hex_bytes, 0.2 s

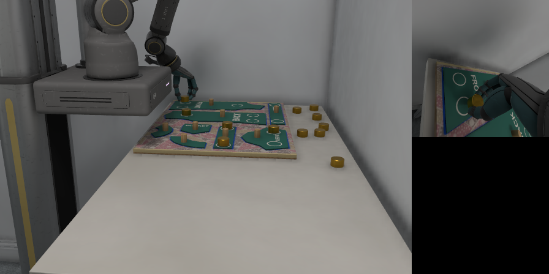R -74 313 1411, 0 100 0, 83 0 55, 24, tips 13 21 105, 18 57 105, 3 57 105. Base. Camera 365, 0 31 95, 100 0 0

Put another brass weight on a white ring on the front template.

8127FA87D800800800E48800800800800800800800800800800800800
